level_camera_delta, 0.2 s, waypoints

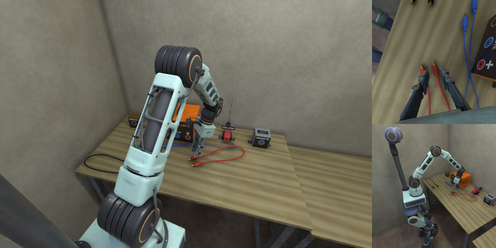R 43 632 614, -25 96 -9, -33 0 94, 32. Base. Camera 700, -1 60 80, 100 1 0

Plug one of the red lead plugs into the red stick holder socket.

R500504501500500500500
